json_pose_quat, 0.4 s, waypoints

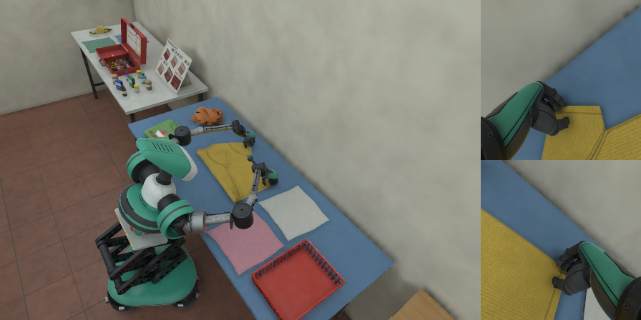R 726 -147 16, -1 -1 -100, 100 0 -1, 22, tips 15 29 124, 21 66 126, 4 64 125, -12 65 122, -28 67 109. L 819 180 16, 0 0 -100, -100 0 0, 21, tips 15 -28 124, 21 -65 125, 4 -64 125, -12 -64 122, -28 -67 109. Base. Camera -182 -1004 1395, 44 56 -70, 82 -56 7
{"right": {"position": [0.726, -0.147, 0.016], "rotation": [0.000, 0.706, 0.708, -0.004], "gripper": 0.022, "thumb": [0.015, 0.029, 0.124], "index": [0.021, 0.066, 0.126], "middle": [0.004, 0.064, 0.125], "ring": [-0.012, 0.065, 0.122], "little": [-0.028, 0.067, 0.109]}, "left": {"position": [0.819, 0.180, 0.016], "rotation": [0.001, 0.706, -0.708, 0.000], "gripper": 0.021, "thumb": [0.015, -0.028, 0.124], "index": [0.021, -0.065, 0.125], "middle": [0.004, -0.064, 0.125], "ring": [-0.012, -0.064, 0.122], "little": [-0.028, -0.067, 0.109]}, "base": [0.000, 0.000, 0.000]}

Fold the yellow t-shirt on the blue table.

{"right": {"position": [0.719, -0.147, 0.012], "rotation": [0.000, 0.707, 0.708, -0.005], "gripper": 0.008, "thumb": [0.015, 0.034, 0.124], "index": [0.021, 0.057, 0.126], "middle": [0.004, 0.057, 0.125], "ring": [-0.012, 0.056, 0.122], "little": [-0.028, 0.058, 0.109]}, "left": {"position": [0.812, 0.181, 0.011], "rotation": [0.002, 0.706, -0.708, -0.002], "gripper": 0.010, "thumb": [0.015, -0.034, 0.124], "index": [0.021, -0.057, 0.125], "middle": [0.004, -0.059, 0.126], "ring": [-0.012, -0.055, 0.122], "little": [-0.028, -0.060, 0.109]}}
